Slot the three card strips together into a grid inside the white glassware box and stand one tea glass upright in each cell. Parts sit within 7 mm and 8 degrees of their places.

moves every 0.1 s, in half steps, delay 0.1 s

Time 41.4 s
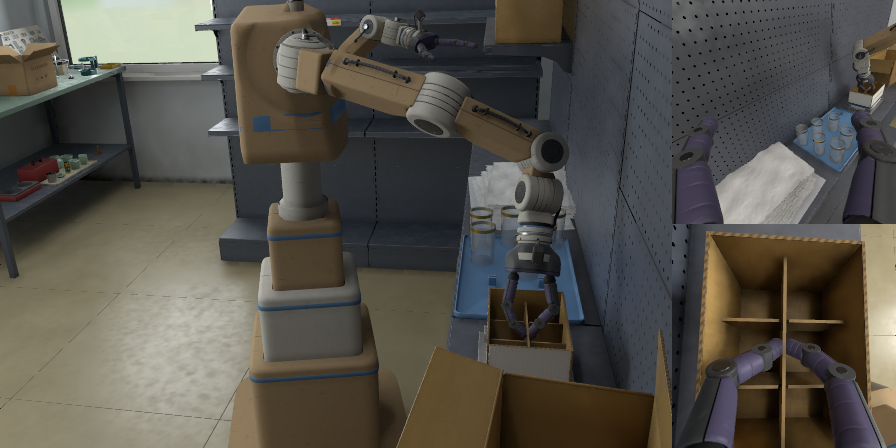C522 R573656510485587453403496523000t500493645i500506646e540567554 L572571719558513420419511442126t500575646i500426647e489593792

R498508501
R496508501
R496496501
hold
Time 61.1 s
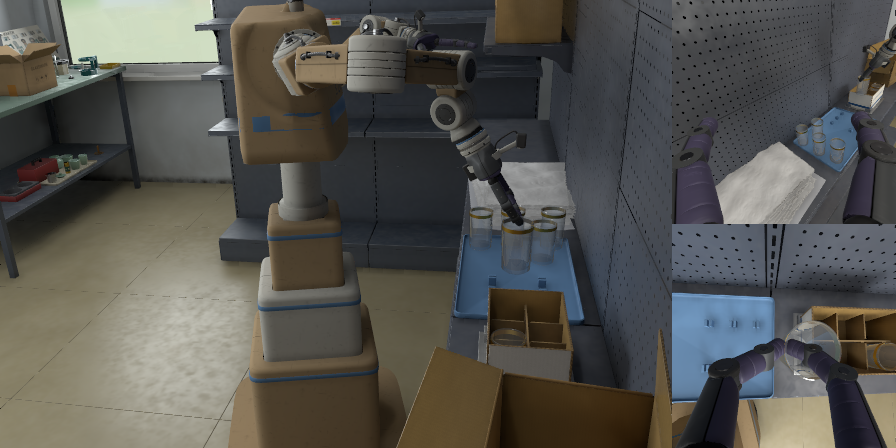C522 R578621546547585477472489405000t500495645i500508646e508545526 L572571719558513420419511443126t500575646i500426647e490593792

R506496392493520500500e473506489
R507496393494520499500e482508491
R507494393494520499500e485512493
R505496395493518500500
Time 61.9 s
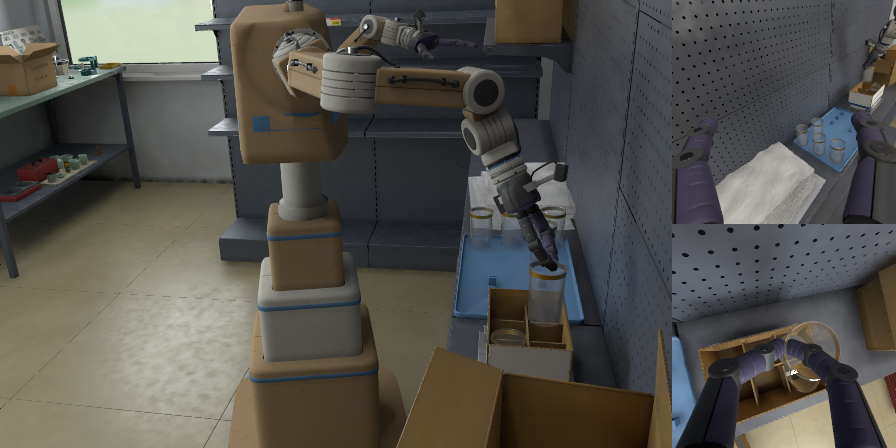C522 R581622502538583460449483416000t500495645i500508646e502549523 L572571719558513420419511442126t500575646i500426647e489593792

hold
R499494503497500499500
hold
R499498503
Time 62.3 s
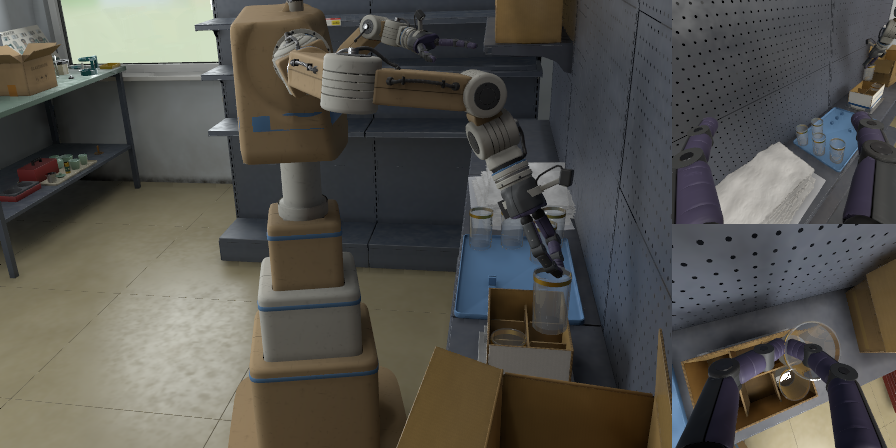C522 R581621499538583458448482417000t500495645i500508646e503549523 L572571719558513420419511442126t500575646i500426647e489593792

R502514503504500499500
R504534502509500499500
R504550502508500497500
R499558503
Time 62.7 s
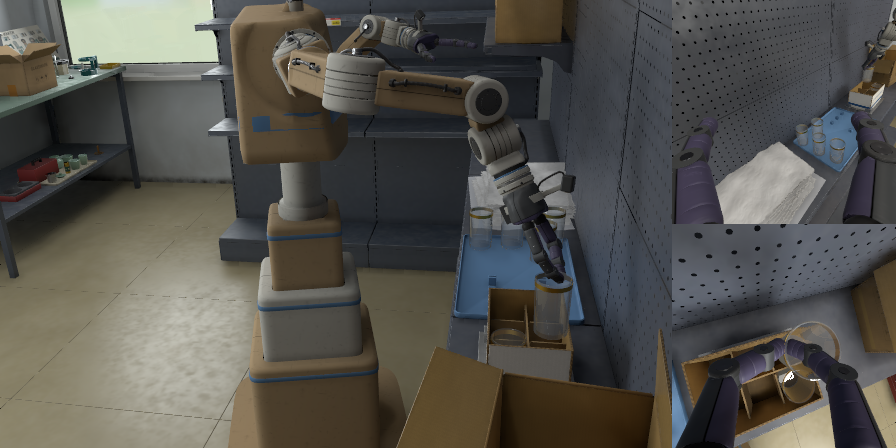C522 R582627499538584462447485416000t500495645i500508646e504550524 L572571719558513420419511442126t500575646i500426647e489593792

R497558502
R497560502500500500500
R497560502
R497558502
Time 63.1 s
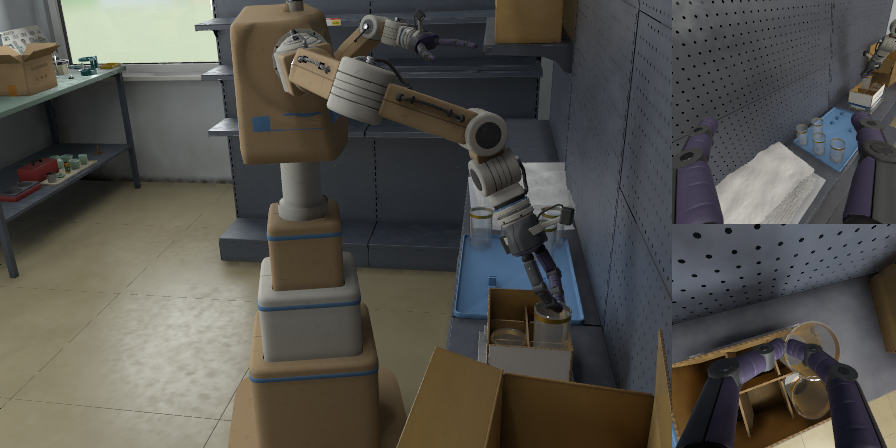C522 R582641499538585462447486416000t500495645i500508646e508554525 L572571719559513420419511442126t500575646i500426647e489593792

R497546502
R497530502t500520489i500469480
R497518502
R498510501
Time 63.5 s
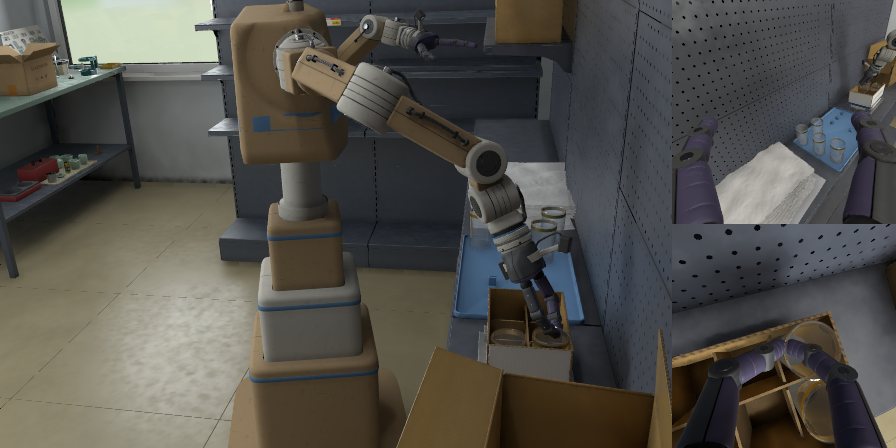C522 R582650499538585462447486416000t500495645i500508646e511557527 L572571719558513420419511442126t500575646i500426647e489593792

R498502501
hold
hold
hold
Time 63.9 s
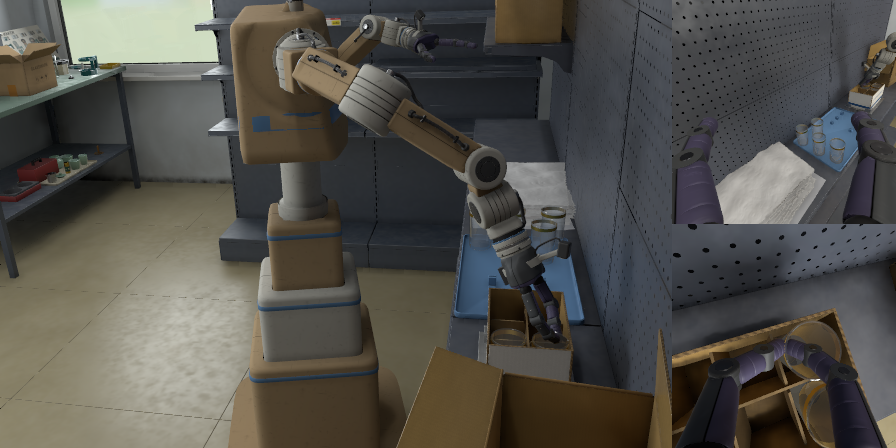C522 R582652499538584462447486416000t500493645i500509646e511557527 L572571719558513420419511442126t500575646i500426647e489593792

hold
Rt500515492i500476486
Rt500505497i500491496
Rt500499500i500501500
Rt500497500i500503500
Rt500495500i500504500
Rt500492500i500506500
Rt500493501
Ri500503501
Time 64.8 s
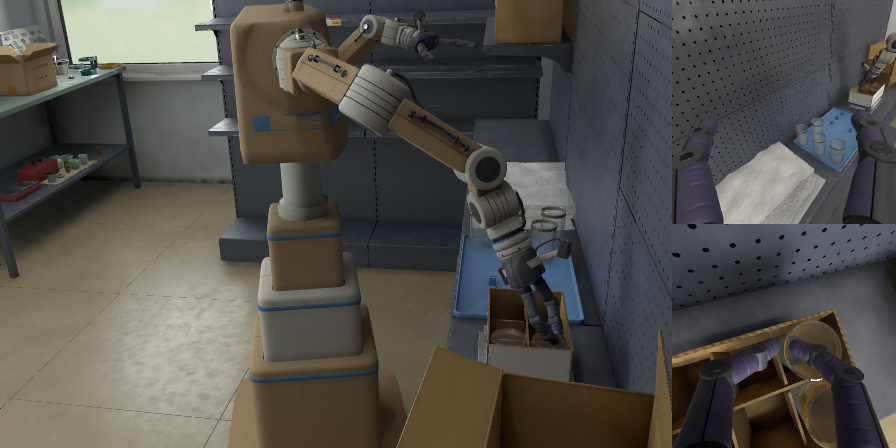C522 R582652499538584462447486416012t500486645i500515646e511557527 L572571719558513420419511442126t500575646i500426647e489593792

R498494501
R498482501
R498466504
R498442511500498500500
